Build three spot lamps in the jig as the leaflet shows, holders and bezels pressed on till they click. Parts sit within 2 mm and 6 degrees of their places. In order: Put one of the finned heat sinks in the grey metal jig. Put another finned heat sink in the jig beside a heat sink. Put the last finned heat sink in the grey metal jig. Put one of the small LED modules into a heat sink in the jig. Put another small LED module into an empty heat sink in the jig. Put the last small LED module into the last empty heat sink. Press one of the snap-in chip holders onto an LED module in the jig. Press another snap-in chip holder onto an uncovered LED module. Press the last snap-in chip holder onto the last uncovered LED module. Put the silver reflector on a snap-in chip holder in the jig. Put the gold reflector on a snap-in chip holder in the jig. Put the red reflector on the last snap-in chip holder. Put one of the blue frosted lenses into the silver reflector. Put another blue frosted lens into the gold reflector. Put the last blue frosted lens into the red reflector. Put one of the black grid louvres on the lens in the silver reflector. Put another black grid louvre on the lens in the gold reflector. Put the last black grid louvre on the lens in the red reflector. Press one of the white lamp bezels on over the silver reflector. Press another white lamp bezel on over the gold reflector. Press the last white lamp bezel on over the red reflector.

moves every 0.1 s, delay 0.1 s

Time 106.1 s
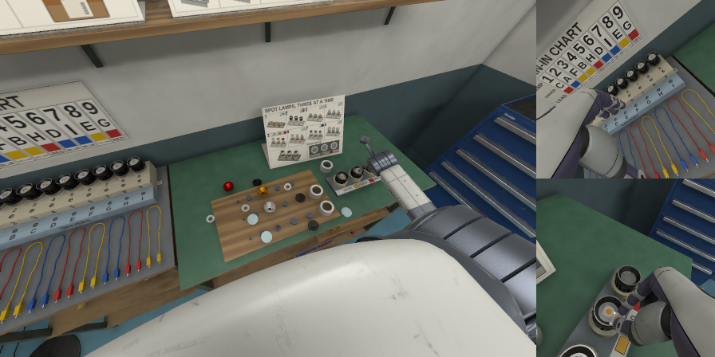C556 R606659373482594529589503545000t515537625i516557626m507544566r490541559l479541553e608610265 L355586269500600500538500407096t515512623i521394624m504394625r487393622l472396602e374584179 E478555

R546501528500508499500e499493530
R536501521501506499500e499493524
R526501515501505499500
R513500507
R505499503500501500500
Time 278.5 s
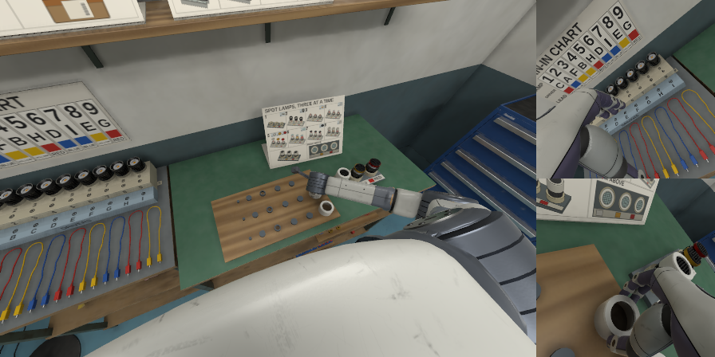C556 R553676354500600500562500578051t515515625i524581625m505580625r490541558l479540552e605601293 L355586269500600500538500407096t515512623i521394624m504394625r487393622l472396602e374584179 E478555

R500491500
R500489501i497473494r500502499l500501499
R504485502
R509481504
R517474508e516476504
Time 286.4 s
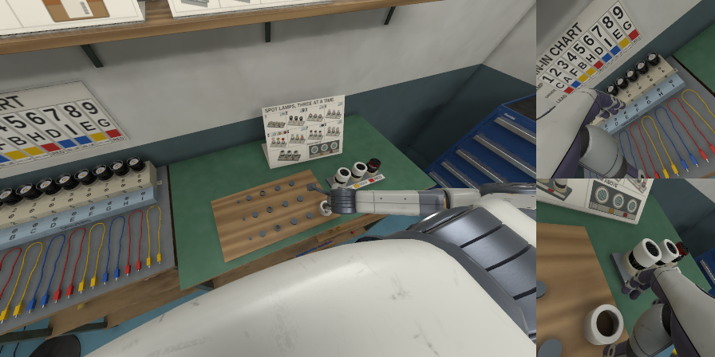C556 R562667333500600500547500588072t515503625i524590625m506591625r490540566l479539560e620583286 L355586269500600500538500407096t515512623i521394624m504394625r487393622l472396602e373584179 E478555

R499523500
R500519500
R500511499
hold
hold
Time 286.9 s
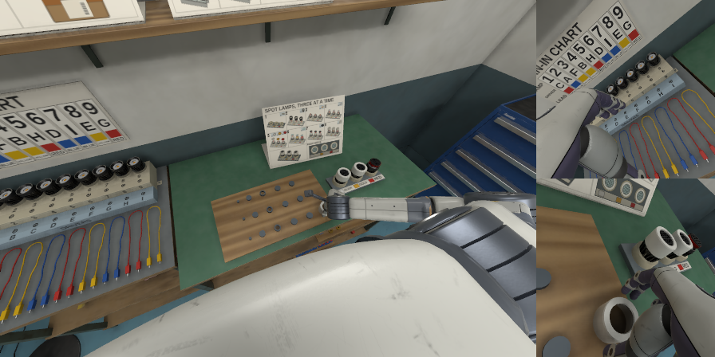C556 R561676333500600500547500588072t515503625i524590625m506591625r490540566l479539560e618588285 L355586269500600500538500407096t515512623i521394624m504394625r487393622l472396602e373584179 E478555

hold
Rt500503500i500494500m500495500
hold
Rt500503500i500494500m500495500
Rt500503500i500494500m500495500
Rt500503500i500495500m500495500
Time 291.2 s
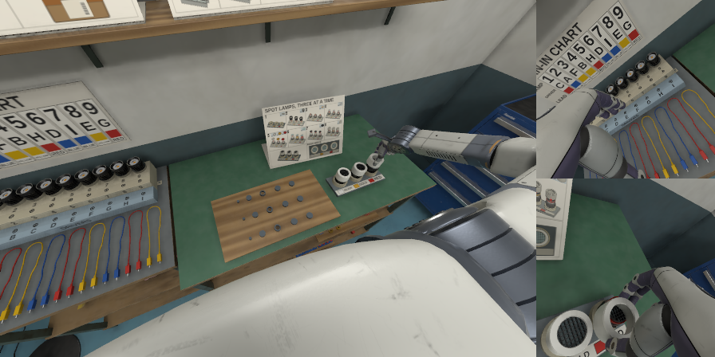C556 R622650383499600500547500588051t515511624i523577625m506577625r490543556l478542551e624561291 L355586269500600500538500407096t515512623i521394624m504394625r487393622l472396602e373584179 E478555

R512503510
hold
R500500500
hold
hold
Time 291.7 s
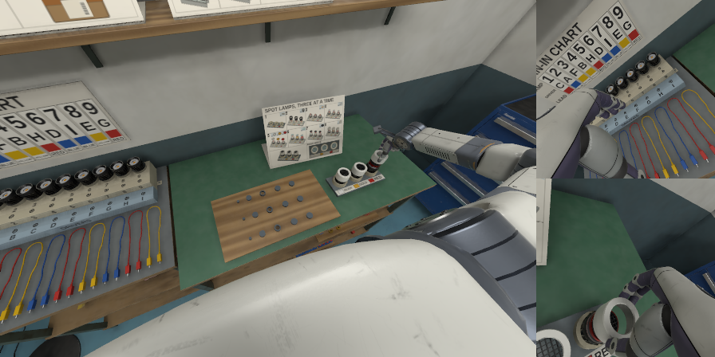C556 R626651387500600500547500588051t515511624i523577625m506577625r490543556l478542551e624564292 L355586269500600500538500407096t515512623i521394624m504394625r487393622l472396602e373584179 E478555

hold
R500508501500500499500
R501515501t503549484m499475491
R500522501500500499500
R501523500
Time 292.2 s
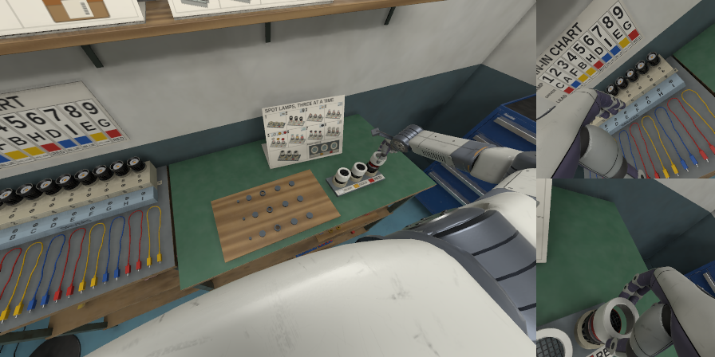C556 R627655387501600500548500588051t515511624i523577625m506577625r490543556l478542551e623567292 L355586269500600500538500407096t515512623i521394624m504394625r487393622l472396602e374584179 E478555

R500521500
R500518500
R500515500
R500515500
R500514500
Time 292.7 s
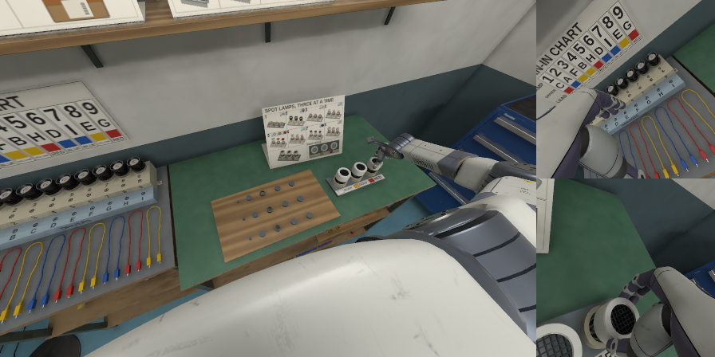C556 R627663388501600501548499588051t514511624i523577625m506577625r490543556l478542551e620575293 L355586269500600500538500407096t515512623i521394624m504394625r487393622l472396602e374584179 E478555

R500518499
R500519499
R501517500
R501512499
R500508499
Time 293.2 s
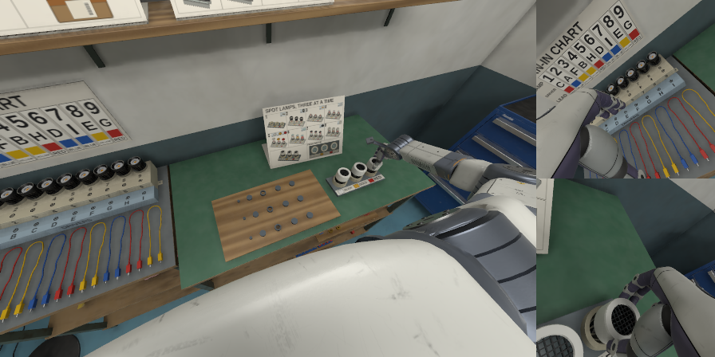C555 R627664389501600501548498588051t513510624i523576625m506577625r490543556l478542551e620577294 L355587269500600500538500407096t515512623i521394624m504394625r487393622l472396602e374584180 E478555

R500503499
R500499499
R500499499
R500499499
hold
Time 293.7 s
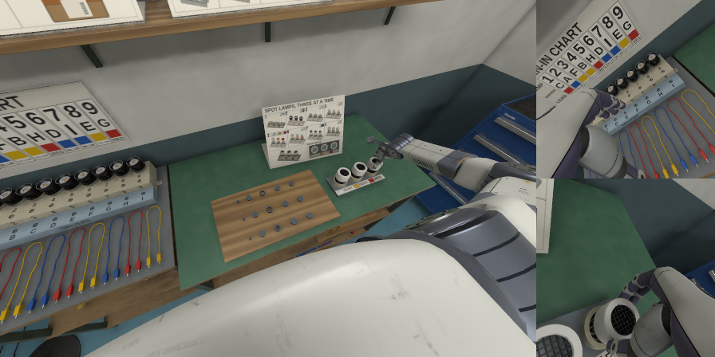C556 R627663387501600500548499588051t513510624i523576625m506577625r490543556l478542551e620575292 L355586269500600500538500407096t515512623i521394624m504394625r487393622l472396602e373584179 E478555

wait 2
Rt502527496i499487498m500487497
R500498500t500501500i500499500m500499500
Rt500498500i500502500m500502500
Rt500497500i500504500m500504500
Rt501492499i500510500m500510500r500499502l500499501
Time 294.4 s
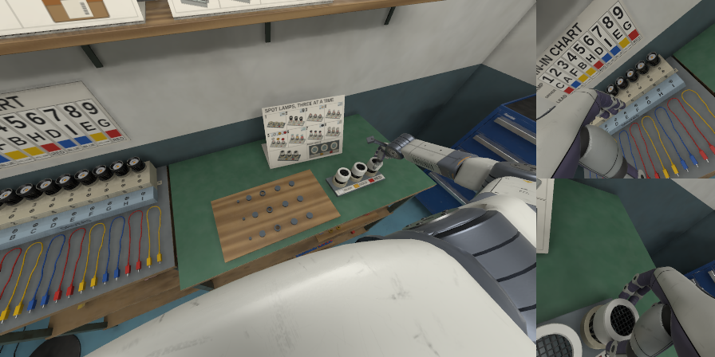C556 R627663387501600500548499588055t513507624i524577625m506578625r490543556l478542551e620575292 L355586269500600500538500407096t515512623i521394624m504394625r487393622l472396602e373584179 E478555

R500499500t501492499i500513500m500512500r500497503l501498505
R500497500t501497500i500508500m500507500r500498506l500499503
R500493500t501502501r500499504l501499505
R500484500r500500503l501499504
R500475499t500503500r500500502
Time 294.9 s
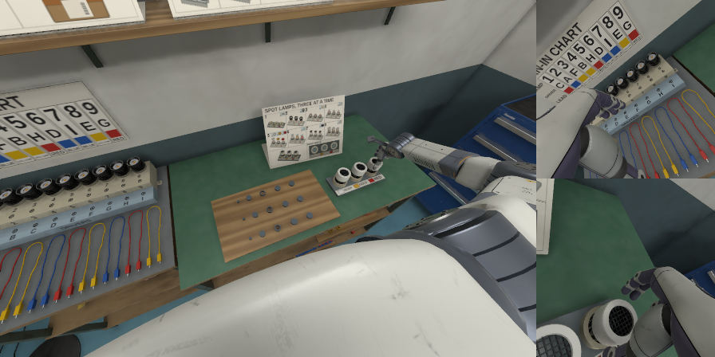C556 R627662387501600500547499588073t515501624i524590625m506590625r490540561l478540555e621574292 L355586269500600500538500407096t515512623i521394624m504394625r487393622l472396602e373584179 E478555

R498465497r500500502l500500502
R496458493t500501500r500500502
R491458485r500500502l500500501
R485464476r500500502
R480472468
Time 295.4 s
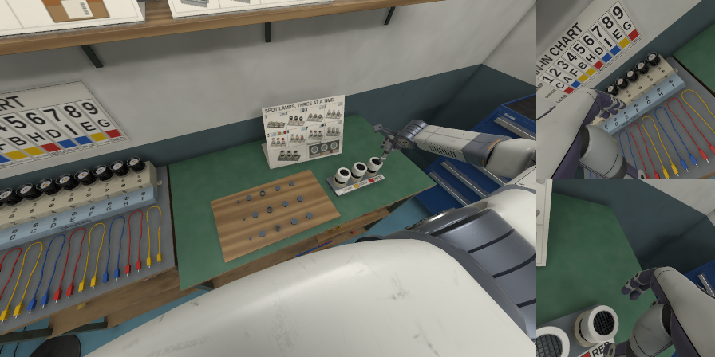C556 R625646385501600501548499588070t515504624i524590625m506590625r490540565l478539559e625557291 L355586269500600500538500407096t515512623i521394624m504394625r487393622l472396602e373584179 E478555

R477477463e498443494
R478481462e496451492
R479483464e496460490
R484486470
R487490478
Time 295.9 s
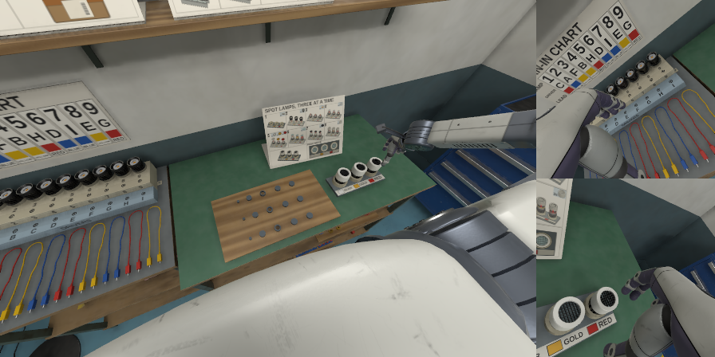C556 R616634368501600501548499588070t515504624i524590625m506590625r490540566l478539559e624531288 L355586269500600500538500407096t515512623i521394624m504394625r487393622l472396602e374584179 E478555

R493495489
R497499496
hold
hold
hold
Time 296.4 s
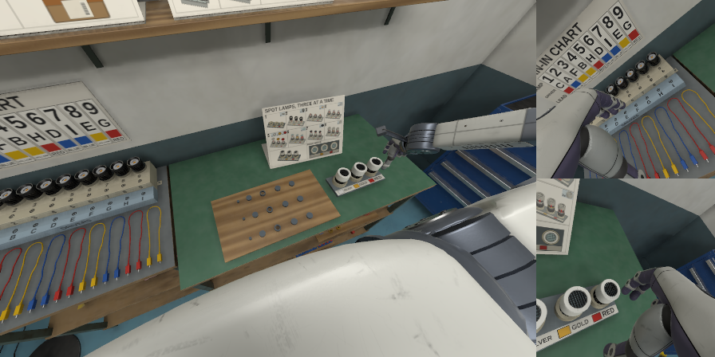C556 R612632363501600500548499588070t515504624i524590625m506590625r490540566l478539559e624525286 L355586269500600500538500407096t515512623i521394624m504394625r487393622l472396602e374584179 E478555

hold
hold
hold
hold
hold
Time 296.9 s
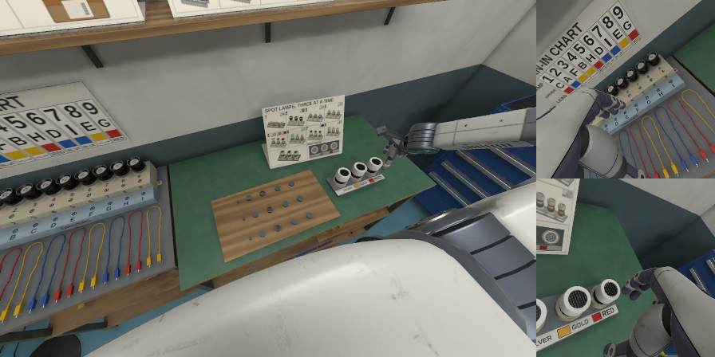C556 R612632363501600500548499588070t515504624i524590625m506590625r490540566l478539559e624525286 L355586269500600500538500407096t515512623i521394624m504394625r487393622l472396602e374584179 E478555

hold
hold
hold
hold
hold
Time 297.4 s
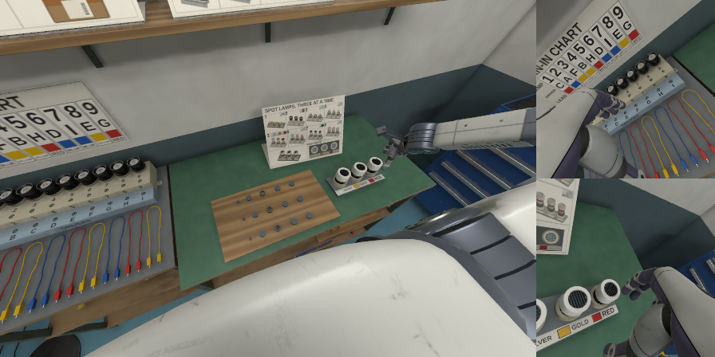C556 R612632363501600500548499588070t515504624i524590625m506590625r490540566l478539559e624525286 L355586269500600500538500407096t515512623i521394624m504394625r487393622l472396602e373584179 E478555

done
